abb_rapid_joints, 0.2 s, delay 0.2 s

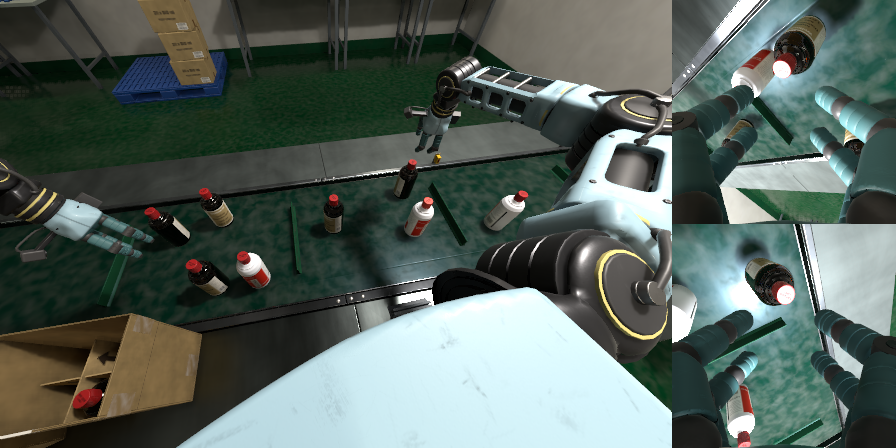R joints 113 80 -122 80 -98 66 -139, 505 -581 1044, 27 -21 -94, 74 -58 34, 43, tips 19 -30 131, 19 30 131, -19 30 131, -19 -30 131. L joints 97 40 -110 63 -54 82 50, 551 230 1043, -17 -36 -92, 80 49 -35, 44, tips 19 30 131, 19 -30 131, -19 -30 131, -19 30 131. Torso joints 794. Base. Head -30 56. Camera 116 -37 1482, 48 -28 -83, -50 -87 0
T_ROB_R: MoveAbsJ [112.8,79.7,-122.1,80.4,-97.5,65.5,-139.2], vmax, fine, tool0;
T_ROB_R: g_MoveTo 43.5;
T_ROB_R: Set_thumb [18.6,-29.8,131.1];
T_ROB_R: Set_index [18.6,29.9,130.9];
T_ROB_R: Set_middle [-18.6,30.1,131.1];
T_ROB_R: Set_ring [-18.6,-30.1,131.2];
T_ROB_L: MoveAbsJ [96.7,39.7,-109.8,62.6,-54.3,81.6,50.5], vmax, fine, tool0;
T_ROB_L: g_MoveTo 43.6;
T_ROB_L: Set_thumb [18.6,30.2,131.1];
T_ROB_L: Set_index [18.6,-29.6,131.3];
T_ROB_L: Set_middle [-18.6,-29.8,131.2];
T_ROB_L: Set_ring [-18.6,30.1,131.3];
Set_torso [794.1];
Set_base [0.0,0.0,0.0];
Set_head [-29.9,55.9];

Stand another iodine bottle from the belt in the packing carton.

T_ROB_R: MoveAbsJ [98.1,70.4,-123.7,65.8,-88.9,50.3,-143.5], vmax, fine, tool0;
T_ROB_R: Set_thumb [18.6,-29.1,131.1];
T_ROB_R: Set_index [18.6,30.4,130.8];
T_ROB_R: Set_middle [-18.6,29.5,131.1];
T_ROB_L: MoveAbsJ [88.9,38.1,-110.9,66.1,-56.7,71.1,52.0], vmax, fine, tool0;
T_ROB_L: g_MoveTo 43.4;
T_ROB_L: Set_thumb [18.6,29.8,131.4];
T_ROB_L: Set_index [18.6,-29.7,131.3];
T_ROB_L: Set_middle [-18.6,-30.0,131.2];
T_ROB_L: Set_ring [-18.6,30.4,131.4];
Set_base [0.0,0.1,0.0];
Set_head [-29.8,55.9];
